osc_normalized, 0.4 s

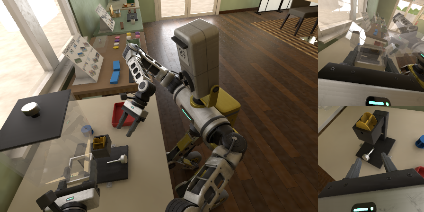R 397 -46 150, 71 32 -63, 41 -91 -1, 58. L 554 125 246, -14 -98 -17, -99 14 0, 66. Base. Camera 399 444 700, -25 -69 -68, -92 39 -7

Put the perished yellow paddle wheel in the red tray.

[0.139, -0.040, 0.225, 0.021, -0.056, 0.447, -0.06, 0.086, 0.205, 0.030, 0.001, 0.001, 0.049, -0.01, 0.000, 0.000, 0.000]
